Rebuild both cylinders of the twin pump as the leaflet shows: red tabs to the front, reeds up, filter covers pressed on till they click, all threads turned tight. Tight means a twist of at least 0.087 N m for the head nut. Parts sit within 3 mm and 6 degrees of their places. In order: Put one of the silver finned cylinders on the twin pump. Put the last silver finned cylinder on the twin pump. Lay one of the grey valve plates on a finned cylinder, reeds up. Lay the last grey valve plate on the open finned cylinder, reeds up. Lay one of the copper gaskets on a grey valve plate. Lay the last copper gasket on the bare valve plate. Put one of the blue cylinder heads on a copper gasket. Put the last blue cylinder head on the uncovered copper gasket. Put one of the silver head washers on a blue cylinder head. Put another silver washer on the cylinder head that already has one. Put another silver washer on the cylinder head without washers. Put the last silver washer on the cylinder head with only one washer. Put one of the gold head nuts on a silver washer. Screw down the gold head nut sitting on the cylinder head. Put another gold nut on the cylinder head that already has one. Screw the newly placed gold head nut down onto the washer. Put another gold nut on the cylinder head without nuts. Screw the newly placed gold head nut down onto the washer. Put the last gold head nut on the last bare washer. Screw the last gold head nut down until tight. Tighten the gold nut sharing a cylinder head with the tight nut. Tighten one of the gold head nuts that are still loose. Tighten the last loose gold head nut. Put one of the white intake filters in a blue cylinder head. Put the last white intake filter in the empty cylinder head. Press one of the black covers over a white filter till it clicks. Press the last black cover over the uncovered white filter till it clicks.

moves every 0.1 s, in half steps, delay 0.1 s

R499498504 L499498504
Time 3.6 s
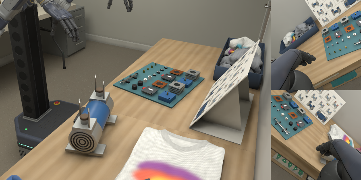C529 R431596526500600500594500466096t515488623i521606624m504606625r487607622l472604602e350597534 L482587623500600500406500534096t515512623i521394624m504394625r487393622l472396602e402586629

hold
Ri501500500r500489501l500498501
Ri502500500m501500500r500458494l502476507 L498500501
Ri502500500m502500500r502437467l506446496
R498498501m502500500r503449447l507439468
Rr502476457l505461455
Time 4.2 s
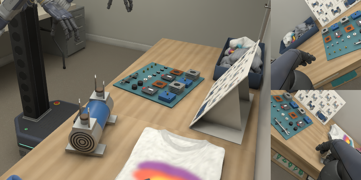C529 R431596526500600500594500466096t515488623i523605624m505606625r488550603l476563606e350597534 L482587623500600500406500534096t515512623i521394624m504394625r487393622l472396602e402586629

Rl501489465
Rr500500496l500501484
Rr500500498l500501494
R499492504r500501496l501500497 L499492504
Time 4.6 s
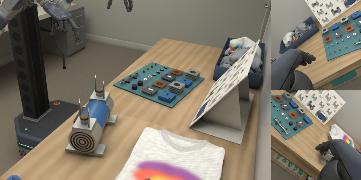C529 R431596526500600500594500466096t515488623i523606624m506606625r490539571l478539562e350597534 L482587623500600500406500534096t515512623i521394624m504394625r487393622l472396602e402586629

R499480504r500501496e500482500 L499480504e502482501
R499468502r500500498e499468502 L499468504e500468500
R499466502r500500499e499468502 L499466504e498466499
R497476503e500480500 L497478503e500478500
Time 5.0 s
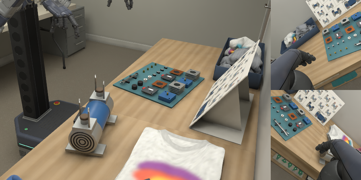C529 R431591526500600500594500466096t515488623i523606624m506606625r490540567l479539560e350591534 L482582623500600500406500534096t515512623i521394624m504394625r487393622l472396602e402580629

hold
hold
L499498502
hold
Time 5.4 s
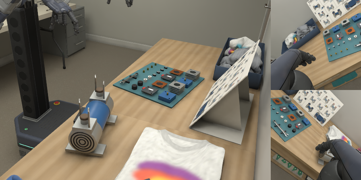C529 R431589526500600500594500466096t515488623i523606624m506606625r490540567l479539560e350590534 L482580623500600500406500534096t515512623i521394624m504394625r487393622l472396602e402579629

L501496502499500498500
L506496502497502497500
L510496501497504497500e518504503
L516494500495506495500e524510504
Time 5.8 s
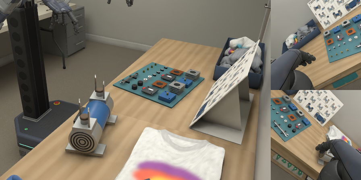C529 R431589526500600500594500466096t515488623i523606624m506606625r490540567l479539560e350590534 L483579622501600499406501535096t515512623i521394624m504394625r487393622l472396602e403580629

L520492501494506492500e523516506
L522490502494508490500e525514507
L525488500492510490500e529516508
L527488499491512487500e534522511
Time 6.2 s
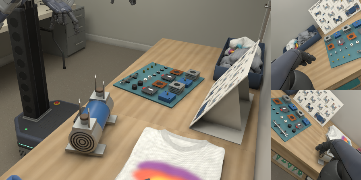C529 R431589526500600500594500466096t515488623i523606624m506606625r490540567l479539560e350590534 L488578622507600495409508540096t515512623i521394624m504394625r487393622l472396602e409583631

L531486500491512485500e536520512
L533484501491514485500e540522515
L532482502492516483500e545524518
L532482502493516481500e546526523
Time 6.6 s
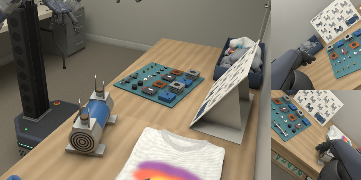C529 R431589526500600500594500466096t515488623i523606624m506606625r490540567l479539560e350590534 L496575620517598488415521548096t515512623i521394624m504394625r487393622l472396602e418588634

R499498504 L532482502491518479500e547530527
L530480504491520479500e548530531
L527482507493522480500e550530536
L525484507494524478500e549532540
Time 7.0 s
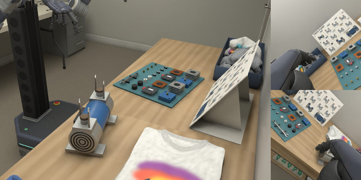C529 R431589526500600500594500466096t515488623i523606624m506606625r490540567l479539560e350590534 L504570620531593478429537560096t515512623i521394624m504394625r487393622l472396602e429594641

L523486508494524478500e548534544
L519486513494526478500e549534550
L516488519494526478500e549534558
L514490526494524478500e548536567
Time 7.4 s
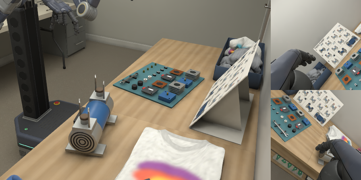C529 R431589526500600500594500466096t515488623i523606624m506606625r490540567l479539560e350590534 L509567622540586469447549569096t515512623i521394624m504394625r487393622l472396602e440601652

L512492539495522480500e550536577
L515496554498516483500e548532585
L517502569501506488500e542528590
L518506581502496494500e538524591
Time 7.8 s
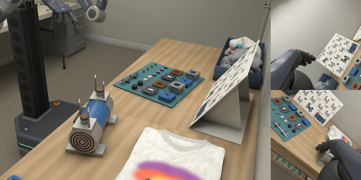C529 R431589526500600500594500466096t515488623i523606624m506606625r490540567l479539560e350590534 L513566630547580462464557574096t515512623i521394624m504394625r487393622l472396602e450608670

L519510590504488499500e533518594
L522514597508482502500e528512596
L520516603509478506500e520510596
L516522604508476508500e512510596
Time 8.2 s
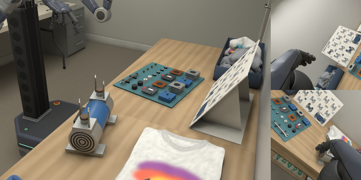C529 R431589526500600500594500466096t515488623i523606624m506606625r490540567l479539560e350590534 L518569650551581471456553573096t515512623i521394624m504394625r487393622l472396602e456612691

L510526602508476508500e501510596
L504532602508476510500e494510594
L498534599507476512500e486508591
L495538596507476514500e478508589
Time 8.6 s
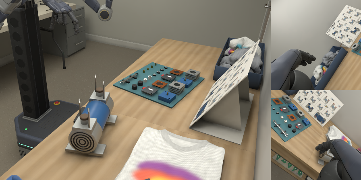C529 R431589526500600500594500466096t515488623i523606624m506606625r490540567l479539560e350590534 L520575673549586486440545566096t515512623i521394624m504394625r487393622l472396602e455614712

L489540594507476514500e471506585
L482542590504476516500e466508580
L477544585502478515500e460508574
L474544582502478517500e457506569
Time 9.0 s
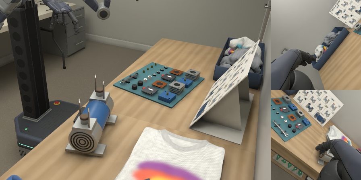C529 R431589526500600500594500466096t515488623i523606624m506606625r490540567l479539560e350590534 L517585694541591497424535555096t515512623i521394624m504394625r487393622l472396602e447616729

L471544577502478517500e454504562
L468546572502478517500e452504556
L465544567499480518500e450504549
L463542561498480516500e449502542
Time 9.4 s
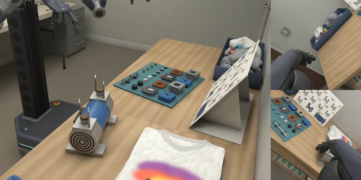C529 R431589526500600500594500466096t515488623i523606624m506606625r490540567l479539560e350590534 L510595710529596504412524542096t515512623i521394624m504394625r487393622l472396602e436617742

L462540556498480516500e450504539
L462538550496482515500e452502533
L463536544496484514500e453502527
L463534540496484514500e457502522
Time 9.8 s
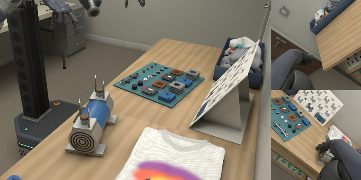C529 R431589526500600500594500466096t515488623i523606624m506606625r490540567l479539560e350590534 L502604722517598505405515528096t515512623i521394624m504394625r487393622l472396602e425618749

L464530536496486514500e460500518
L467526531495488511500e462500517
L470524525495488509500e465500514
L472520521495490509500e471500509
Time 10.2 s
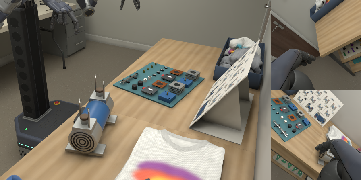C529 R431589526500600500594500466096t515488623i523606624m506606625r490540567l479539560e350590534 L493612730506600503402506516096t515512623i521394624m504394625r487393622l472396602e416619753

L474516518496490507500e476500506
L479516515498492508500e480500505
L482512512498494506500e484500504
L485508509497496503500e489500503
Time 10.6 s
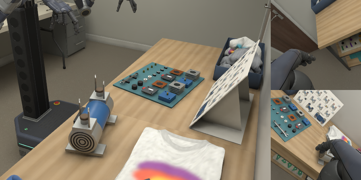C529 R431589526500600500594500466096t515488623i523606624m506606625r490540567l479539560e350590534 L489615733501600501401501510096t515512623i521394624m504394625r487393622l472396602e411619754

L490504506e493500502
Le498498501
L498500501
hold
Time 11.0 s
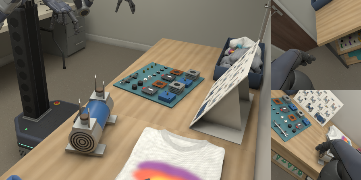C529 R431589526500600500594500466096t515488623i523606624m506606625r490540567l479539560e350590534 L487616733500600500400500509096t515512623i521394624m504394625r487393622l472396602e409619754

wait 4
L498498501
hold
L498498501500498500500
hold
hold
